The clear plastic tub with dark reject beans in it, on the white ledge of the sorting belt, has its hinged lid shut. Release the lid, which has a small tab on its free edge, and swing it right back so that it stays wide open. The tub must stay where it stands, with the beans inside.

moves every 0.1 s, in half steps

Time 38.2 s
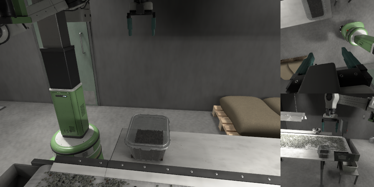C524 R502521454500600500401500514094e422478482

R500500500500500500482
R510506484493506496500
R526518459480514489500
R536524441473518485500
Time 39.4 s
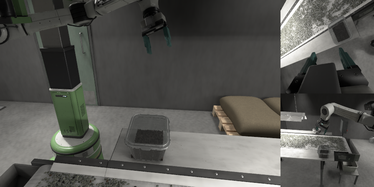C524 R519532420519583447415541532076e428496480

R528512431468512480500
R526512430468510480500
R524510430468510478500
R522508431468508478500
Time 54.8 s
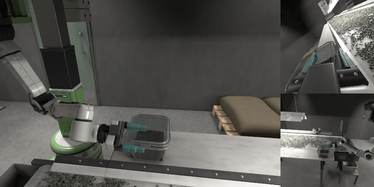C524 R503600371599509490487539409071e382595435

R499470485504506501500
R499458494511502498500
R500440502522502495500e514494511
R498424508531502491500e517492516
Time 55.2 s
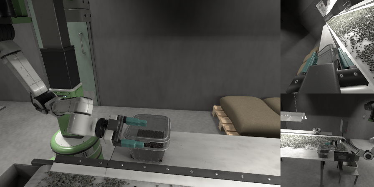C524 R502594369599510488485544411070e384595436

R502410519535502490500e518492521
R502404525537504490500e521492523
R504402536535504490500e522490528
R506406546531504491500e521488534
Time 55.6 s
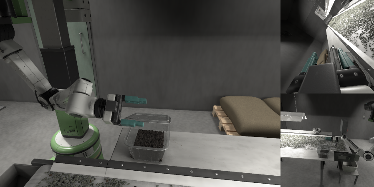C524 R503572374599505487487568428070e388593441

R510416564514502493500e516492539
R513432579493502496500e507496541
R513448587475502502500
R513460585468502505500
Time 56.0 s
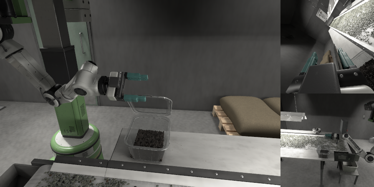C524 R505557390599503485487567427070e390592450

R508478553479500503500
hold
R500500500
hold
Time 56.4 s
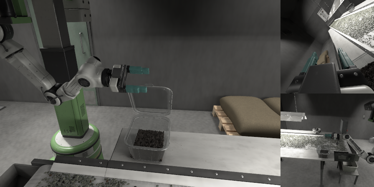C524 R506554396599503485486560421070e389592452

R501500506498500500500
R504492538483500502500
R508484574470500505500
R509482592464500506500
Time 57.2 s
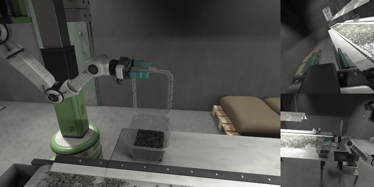C524 R509552424599503484483524404070e385593461

R513524587464500506500
R513532585464500506500
R514540581462500506500e484502527
R513548575462500506500
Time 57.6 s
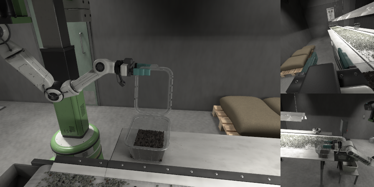C524 R512559442598503483483496402070e381594466

R512556571462500506500
R510562562461500507500
R509566558463500508500
R509570549464500506500
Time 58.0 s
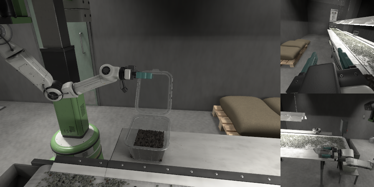C524 R515571455598504482484468407070e378594470

R508576545462500506500
R506580538462500506500
R505582530462500506500
R504574519466500506500
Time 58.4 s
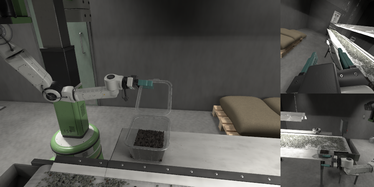C524 R516588464598503480485443419070e377595468

R501564513472498506500
R500544508479498503500
R500530502485500501500
R500514502494500501500
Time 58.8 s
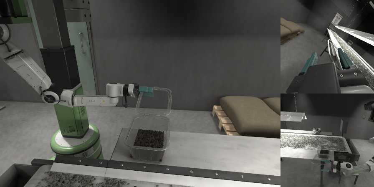C524 R516599466598502480487430430070e377596463

R500506500
hold
hold
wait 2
R500496500
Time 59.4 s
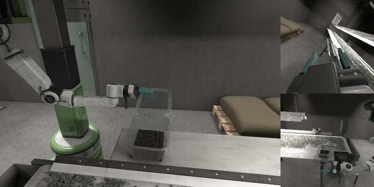C524 R516600466598502480488429430070e377596462

hold
hold
hold
R479494503
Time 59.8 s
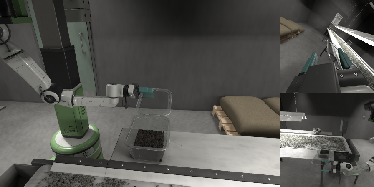C524 R516599466598502480488429430070e377596462

R454488506
R426488510
R411490510
R408486509
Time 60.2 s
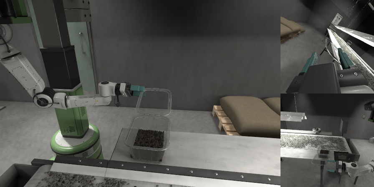C524 R502597467598503481488429430070e365601460

R414482509
R429480506
R446482504
R469488501
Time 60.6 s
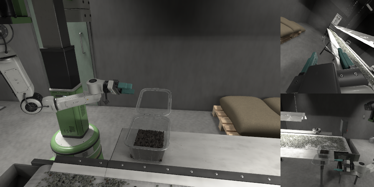C524 R487593469598503481488429430070e353604451

R490496500
hold
hold
hold
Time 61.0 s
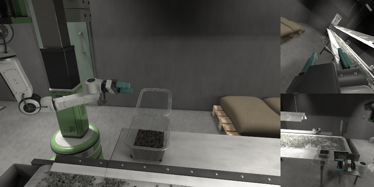C524 R486593469598502480488429430070e353604450

hold
hold
hold
hold
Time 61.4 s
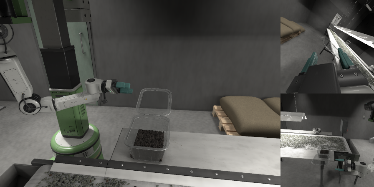C524 R486593469598502480488429430070e353604450

hold
hold
hold
hold
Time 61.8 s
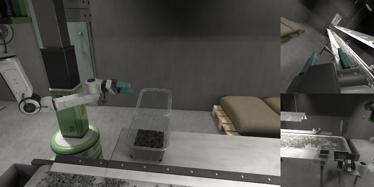C524 R486593469598502480488429430070e353604450

done
